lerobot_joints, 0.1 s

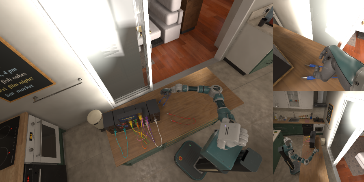R joints 78 53 -82 87 -102 43 -122, 667 -169 956, 2 55 -84, 98 -17 -9, 14, tips 17 27 107, 17 68 108, 6 44 75, -10 40 66, -21 39 60. Torso joints 683. Base. Camera 279 407 2213, 45 -29 -84, -71 -69 -14
{"j1.pos": 77.7, "j2.pos": 53.1, "j3.pos": -82.3, "j4.pos": 86.8, "j5.pos": -102.1, "j6.pos": 43.5, "j7.pos": -121.9, "grip.pos": 15, "thumb_x.pos": 17.4, "thumb_y.pos": 26.6, "thumb_z.pos": 106.7, "index_x.pos": 17.1, "index_y.pos": 67.8, "index_z.pos": 107.9, "middle_x.pos": 6.2, "middle_y.pos": 43.7, "middle_z.pos": 74.5, "ring_x.pos": -10.0, "ring_y.pos": 40.1, "ring_z.pos": 66.0, "little_x.pos": -21.0, "little_y.pos": 38.8, "little_z.pos": 60.0, "t1.pos": 683.0, "forward.pos": 0.0, "left.pos": 0.0, "turn_left.pos": 0.0}

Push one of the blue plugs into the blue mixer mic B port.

{"j1.pos": 71.7, "j2.pos": 56.8, "j3.pos": -82.3, "j4.pos": 89.5, "j5.pos": -100.6, "j6.pos": 34.6, "j7.pos": -130.6, "grip.pos": 15, "thumb_x.pos": 17.4, "thumb_y.pos": 26.6, "thumb_z.pos": 106.7, "index_x.pos": 17.3, "index_y.pos": 67.4, "index_z.pos": 107.3, "middle_x.pos": 6.5, "middle_y.pos": 43.4, "middle_z.pos": 73.8, "ring_x.pos": -10.0, "ring_y.pos": 40.1, "ring_z.pos": 65.8, "little_x.pos": -20.7, "little_y.pos": 38.7, "little_z.pos": 60.0, "t1.pos": 683.0, "forward.pos": 0.2, "left.pos": 0.0, "turn_left.pos": 0.0}
